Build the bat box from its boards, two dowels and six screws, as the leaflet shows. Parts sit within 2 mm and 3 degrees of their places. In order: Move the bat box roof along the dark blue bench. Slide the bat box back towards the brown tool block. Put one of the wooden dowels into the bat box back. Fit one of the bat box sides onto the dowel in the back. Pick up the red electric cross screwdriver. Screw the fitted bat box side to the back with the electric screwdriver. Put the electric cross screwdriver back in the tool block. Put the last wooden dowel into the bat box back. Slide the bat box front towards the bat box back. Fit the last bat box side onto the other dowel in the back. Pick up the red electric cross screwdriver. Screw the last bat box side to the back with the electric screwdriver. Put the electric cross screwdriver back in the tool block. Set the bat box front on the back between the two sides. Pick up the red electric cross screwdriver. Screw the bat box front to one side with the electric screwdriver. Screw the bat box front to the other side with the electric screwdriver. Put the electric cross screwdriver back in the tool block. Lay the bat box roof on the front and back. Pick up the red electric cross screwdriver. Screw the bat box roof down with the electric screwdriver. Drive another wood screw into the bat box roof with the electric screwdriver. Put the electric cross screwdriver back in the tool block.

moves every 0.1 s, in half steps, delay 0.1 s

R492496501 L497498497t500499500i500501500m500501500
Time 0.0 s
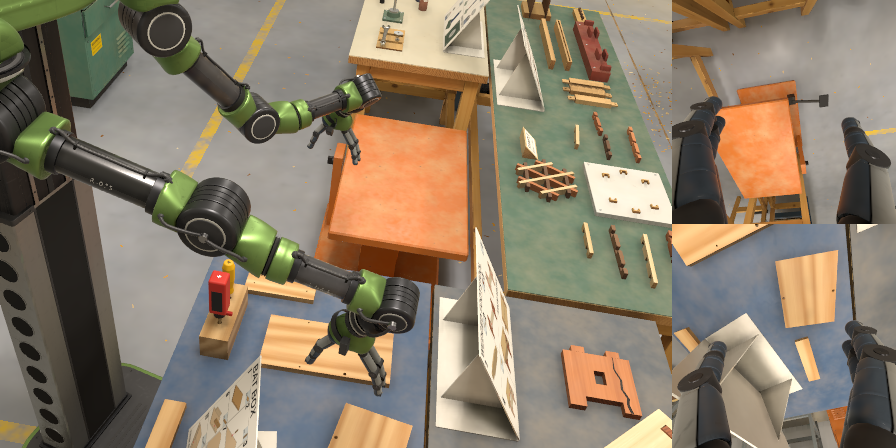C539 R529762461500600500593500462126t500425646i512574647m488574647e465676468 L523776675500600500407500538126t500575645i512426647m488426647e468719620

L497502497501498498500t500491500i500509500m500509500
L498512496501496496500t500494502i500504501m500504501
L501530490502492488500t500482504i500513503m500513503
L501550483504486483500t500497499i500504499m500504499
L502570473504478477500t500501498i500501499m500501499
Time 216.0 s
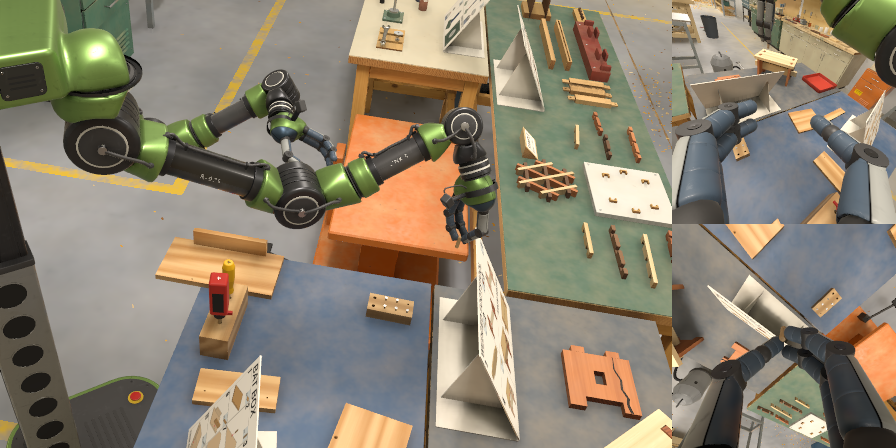C539 R585720521499600500437500578000t500491645i512509647m488504646e496698515 L510710570569530434432493427058t500538645i512463646m488463646e408730599

R426594569488490508500 L495412537501492477500
R419598565488490508500 L495434527500494482500
R412598557487490510500 L496462517
R408598553485492508500 L496480507
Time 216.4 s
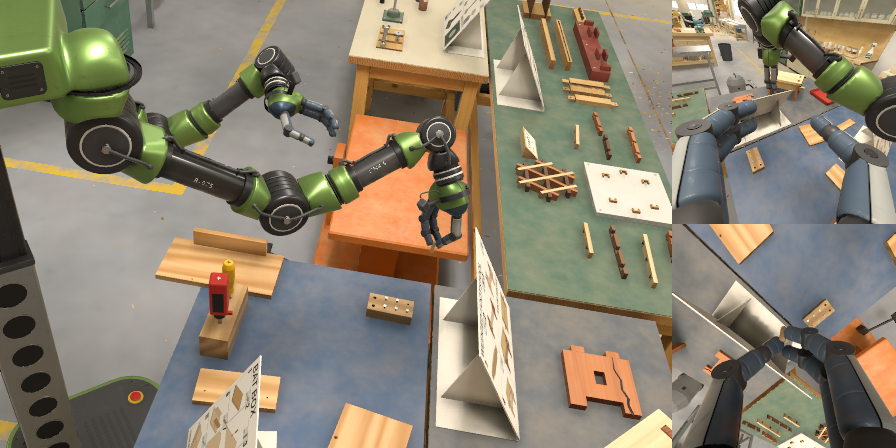C539 R573735532495600493433502574000t500491645i512509647m488504646e486710520 L510697576574522437435502424058t500538645i512463646m488463646e409729602

R405596548485494508500
R402596548487496510500
R402592551
R402590556
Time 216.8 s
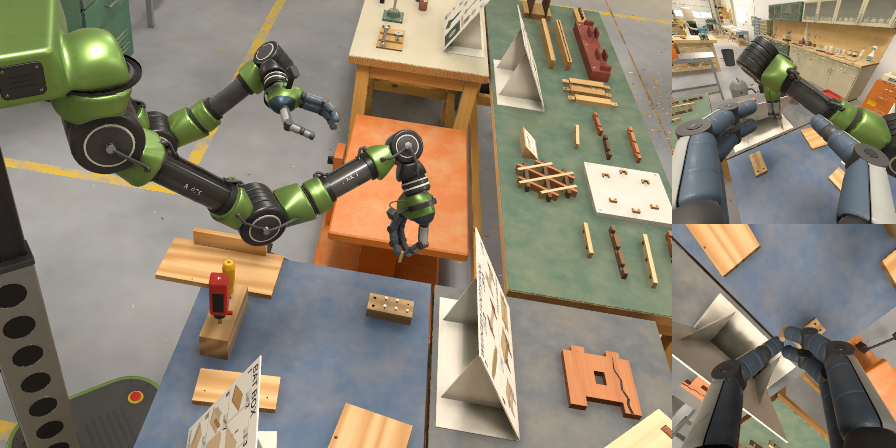C539 R558751540491598485430505572000t500491645i512509647m488504646e474720523 L510695576575521437435503424058t500538645i512463646m488463646e409729602

R404586563502502504500
R404584570506502502500
R407578576510502501500
R406574580513502498500
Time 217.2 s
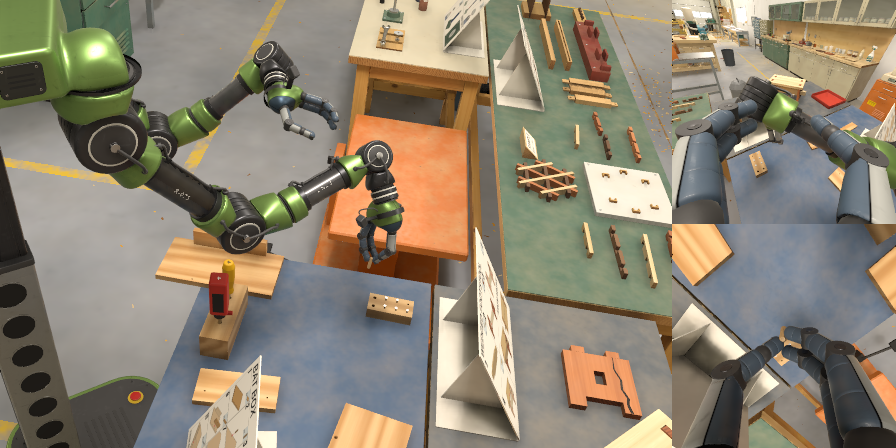C539 R543765550489598486431503572000t500491645i512509647m488504646e464728524 L510695576575521437435503424058t500538645i512463646m488463646e409729602

R406570580514502496500
R402568582515502497500
R399566579515500497500
R396562577515498497500
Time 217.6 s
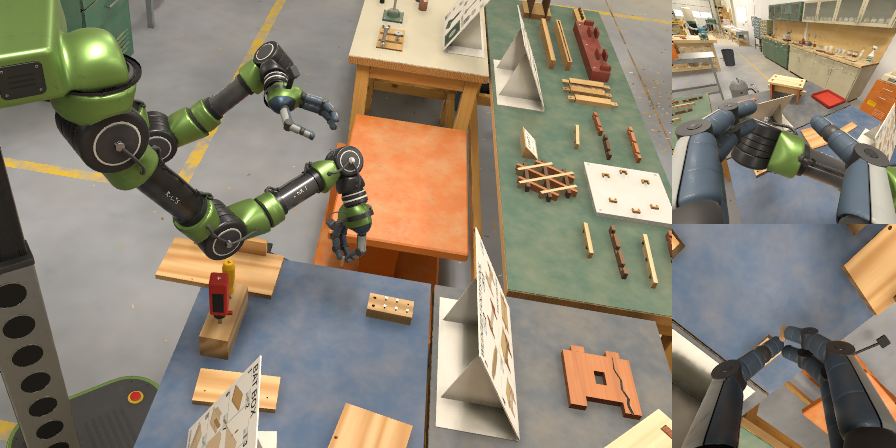C539 R528777563491599493431499573000t500491645i512509647m488504646e453733525 L510695576575521437435503424058t500538645i512463646m488463646e409729602

R392560571515496497500
R388558567515492497500
R383556558513490498500
R378556551511488496500t500502499i500494497
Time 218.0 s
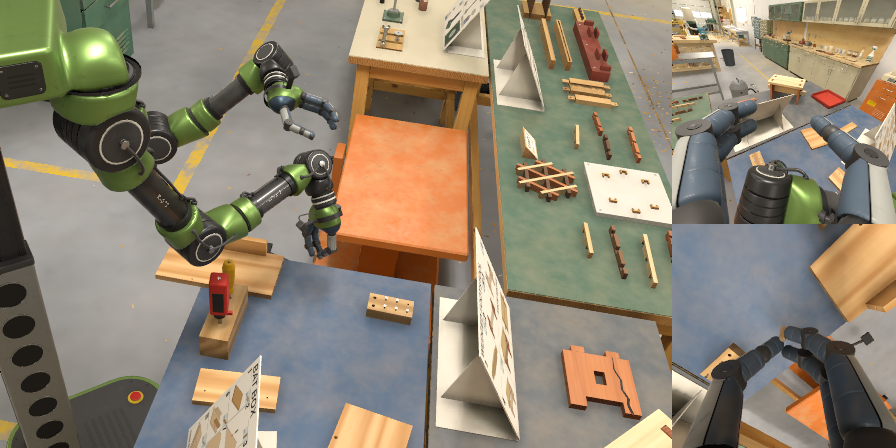C539 R511787575493600501429495571000t500491645i512509647m488504646e442738522 L510695576575521437435503424058t500538645i512463646m488463646e409729602

R373554539510484498500
R370554529507480498500
R366552515503474497500i500495498
R368550504501470496500
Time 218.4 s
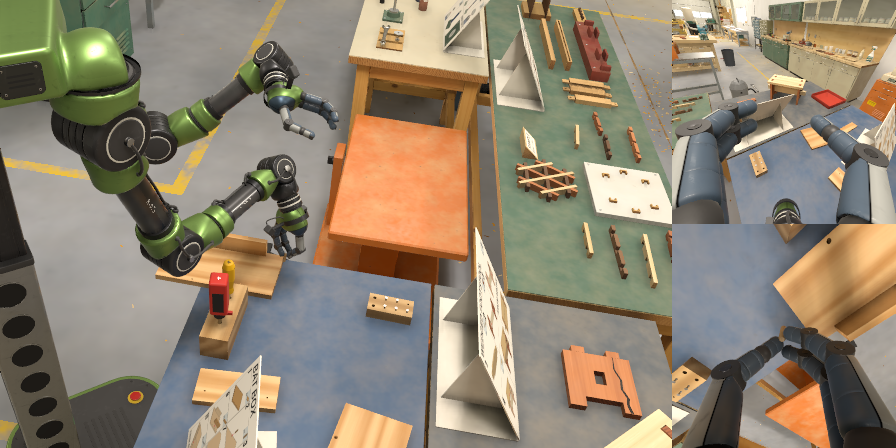C539 R490796581495600505423493563000t500491645i512508646m488504646e431743516 L510695576575521437435503424058t500538645i512463646m488463646e409729602

R370548489498466493500
R378546477497464495500
R394544470495466493500
R415544470494472495500
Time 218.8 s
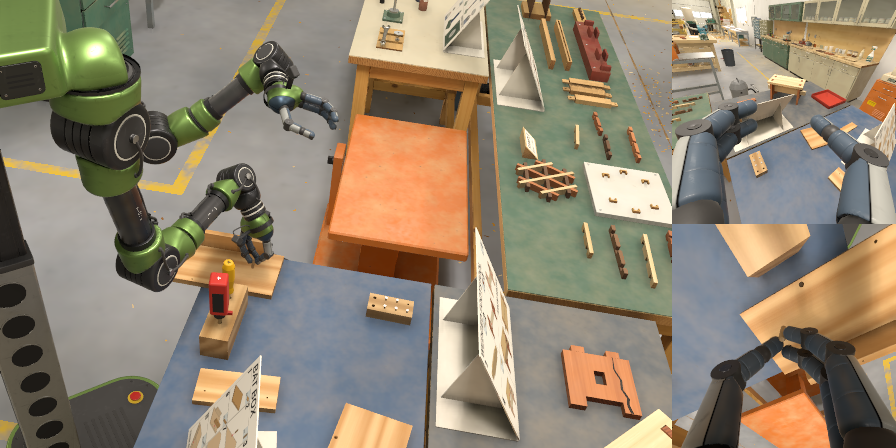C539 R470804580498600503412497548000t500491645i512508647m488504646e421746506 L509695576575521437435503424058t500538645i512463646m488463646e409729602

R446544478495480496500
R468540486
R485532493
R494522495500498500500
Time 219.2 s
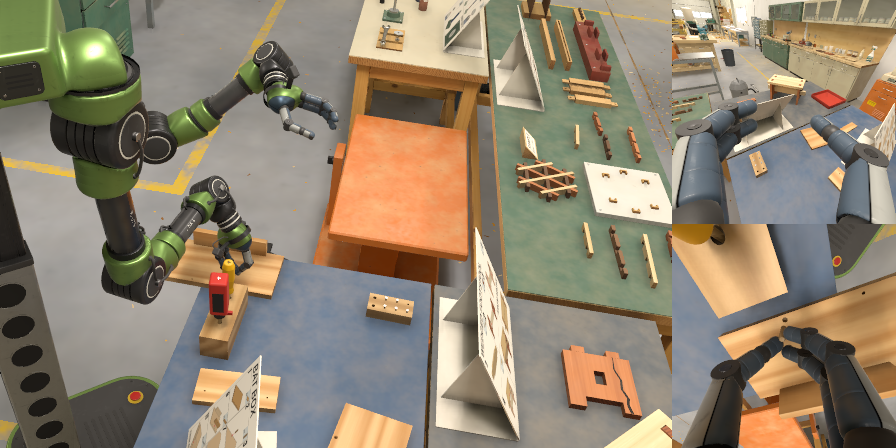C539 R461811576500600500408500538000t500491645i512508647m488504646e419746501 L510695576575521437435503424058t500538645i512463646m488463646e409728602

R498512499
hold
hold
hold
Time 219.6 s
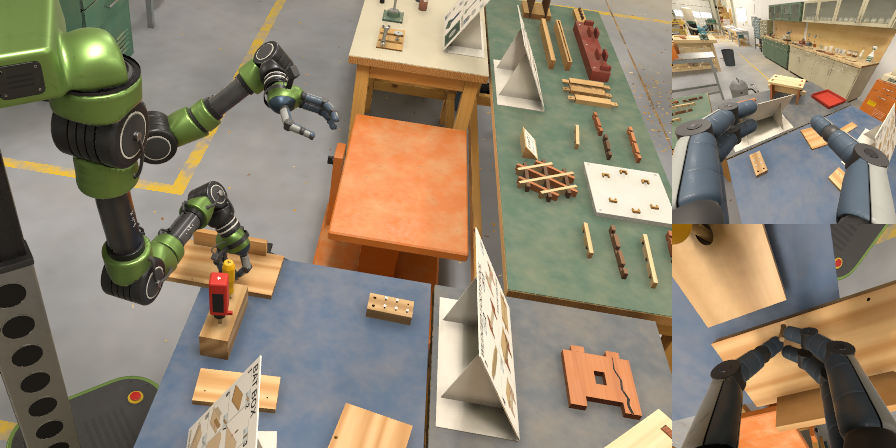C539 R461813576500600500407500538000t500491645i512508647m488504646e419746501 L510695576575521437435503424058t500538645i512463646m488463646e409729602

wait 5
R500500497 L497498497
hold
hold
hold
R496502499502500494500
R494504498505500488500
R493504499506500484500
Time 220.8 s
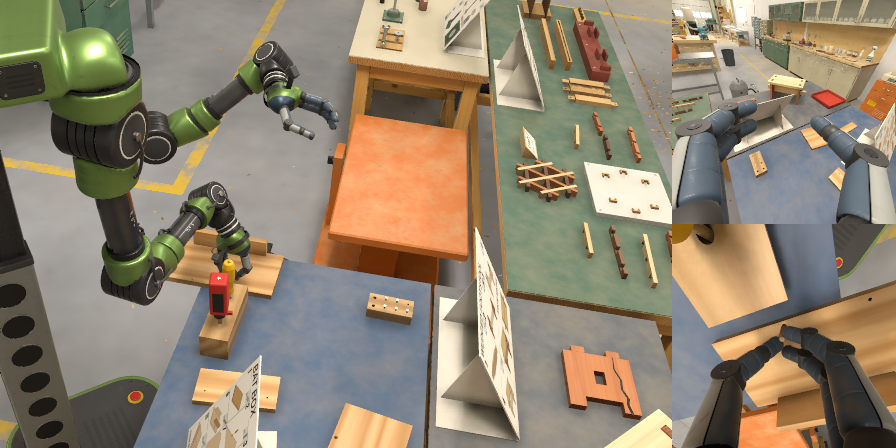C539 R461814576501600501407501538000t500491645i512508647m488504646e418746500 L510695576575521437435503424058t500538645i512463646m488463646e409729602

R494504498506500484500
R496502499505500488500
hold
hold
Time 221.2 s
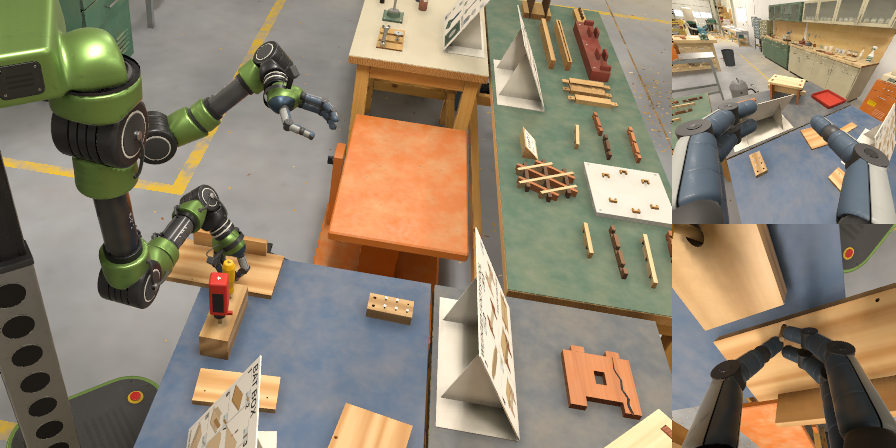C539 R460814576509600504408507538000t500491645i512508647m488504646e418747498 L509695576575521437435503424058t500538645i512463646m488463646e409729602

hold
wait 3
R497500500500500497500
R497500500500500494500
R496502502501500493500
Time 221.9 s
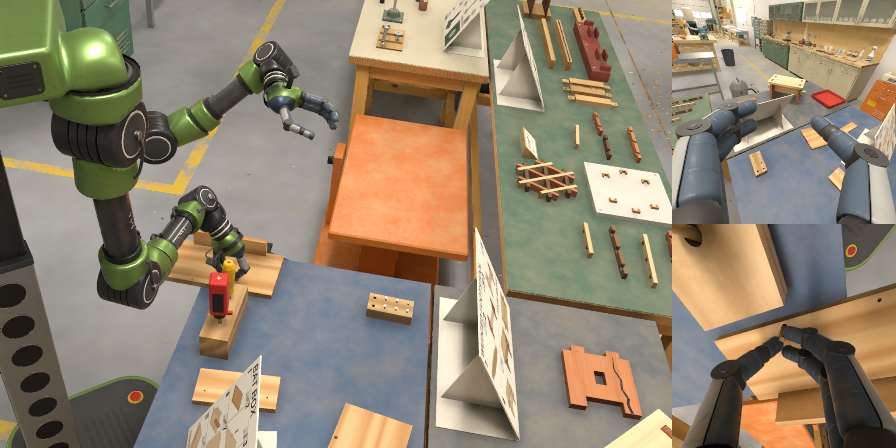C539 R460814576510599504408508538000t500491645i512508647m488504646e418747498 L509695576575521437435503424058t500538645i512463646m488463646e409729602

R496504502501500493500
R497508500
R498510499
R498508499
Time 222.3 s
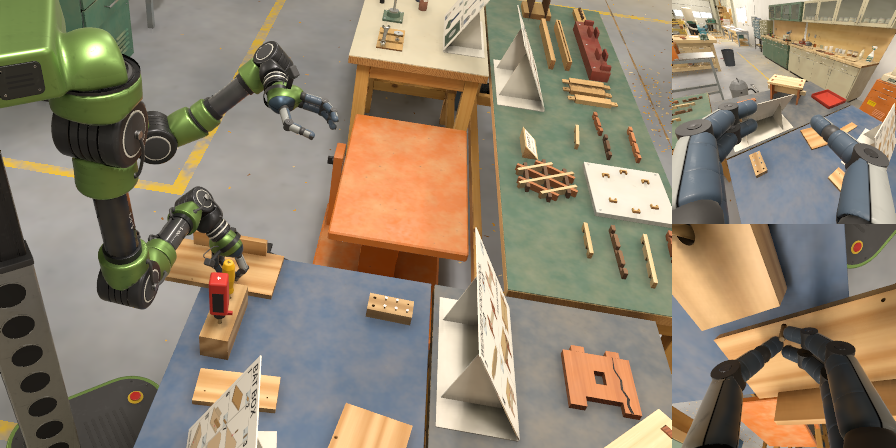C539 R460815576514599504408511538000t500491645i512508647m488504646e417747498 L509695576575521437435503424058t500538645i512463646m488463646e409729602

R498506499
hold
hold
Rt500504498
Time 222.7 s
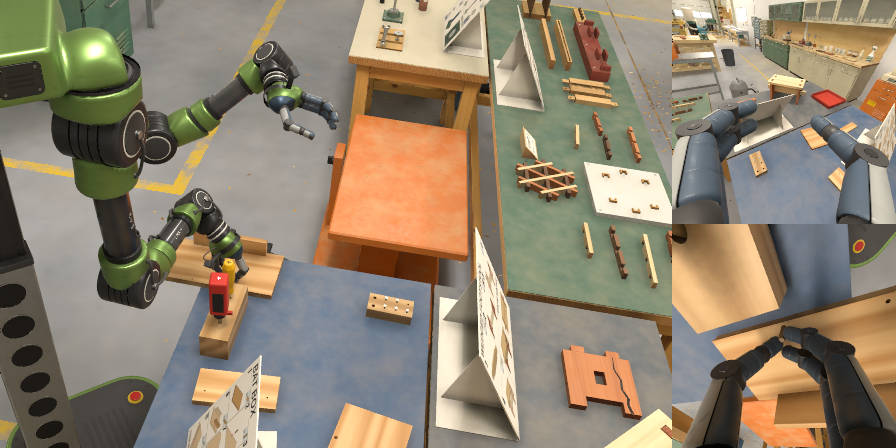C539 R460816576514599504408511538000t500491645i512508646m488503645e417747498 L509695576575521437435503424058t500538645i512463646m488463646e409729602

Rt500505498i500495498m500499499
Ri500494498m500498499
Rt500506498m500498499
Rt500507497i500493497m500498499
Rm500498499
Ri500492497
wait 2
Rt500503499i500496499m500499500
Rt500501500i500499500m500501500
Rt500498500i500501500m500502500
Rt500497500i500503500m500503500
R498494499t500496499i500504499m500504500
R498486499t500492500i500508500m500511501
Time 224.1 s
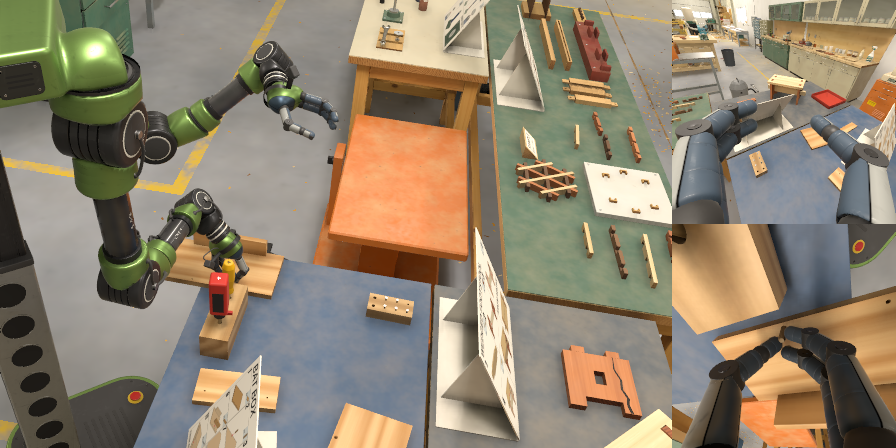C539 R460816576514599504408511538002t500488645i512510647m488504645e417747498 L509695576575521437435503424058t500538645i512463646m488463646e409729602

R498476499t500484500i500514500m500519501
R498472499500498500500t500488500m500517501
R496478499500494500500t500493500i500508500m500511501
R493486496500486500500m500505501
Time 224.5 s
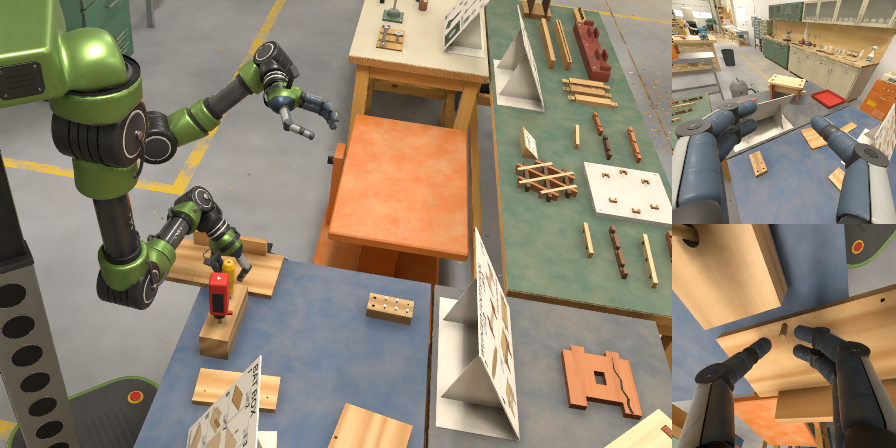C539 R460813576513599504408511537030t500475645i512523646m488521646e417747497 L509695576575521437435503424058t500538645i512463646m488463646e409729602

R487494494500476500500
R482498493501466498500
R481500492501460498500m500501500
R478500492501456498500
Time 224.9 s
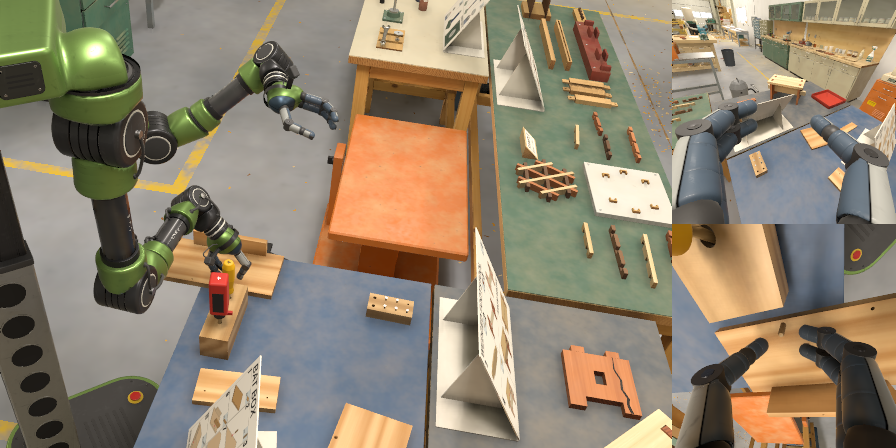C539 R458812575513599506404511525033t500474645i512525647m488524647e416747492 L510695576575521437435503424058t500538645i512463646m488463646e409729602

R479500490500456500500
R478498492500456500500
R481498492500460500500
R482500493501466498500
